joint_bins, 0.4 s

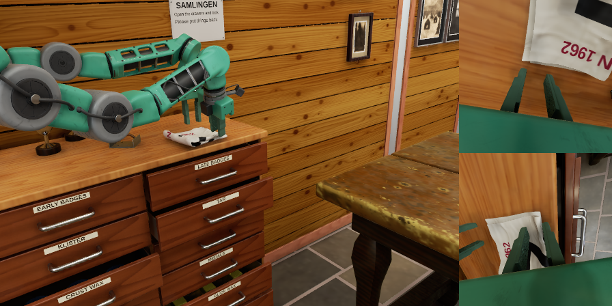R joints -15 39 14 52 158 106 162, 659 -6 969, 22 27 -94, 4 -96 -27, 26. L joints -8 51 22 22 141 117 55, 663 138 976, 0 0 -100, -100 7 0, 34. Torso joints 350. Base. Camera -17 -904 1309, 59 73 -34, 77 -64 -5

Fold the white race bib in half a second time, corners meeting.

130 122 138 138 119 148 119 63 128 128 128 128 128 128 128 82 128 128 128 128
